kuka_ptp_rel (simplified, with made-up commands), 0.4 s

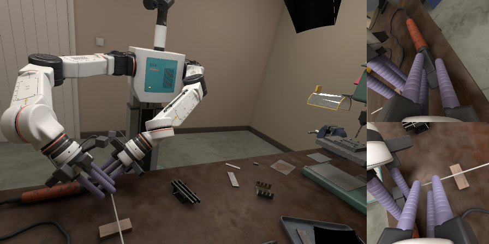R joints 85 57 86 62 111 79 -148, 748 -378 50, 23 64 -74, 81 29 51, 30. L joints 86 -23 63 30 -12 -44 94, 678 -398 30, 5 -78 -62, -84 30 -45, 31. Torso joints 716. Camera 1195 -440 432, -81 48 -35, 46 88 14

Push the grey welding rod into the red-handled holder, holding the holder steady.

R: PTP_REL {A1 3.00, A2 1.01, A3 -0.41, A4 -2.24, A5 -1.41, A6 5.30, A7 -2.65}
R: GRIP(29.4)
L: PTP_REL {A1 -6.81, A2 0.17, A3 21.33, A4 -3.54, A5 -24.94, A6 -7.85, A7 7.01}
L: GRIP(0.0)
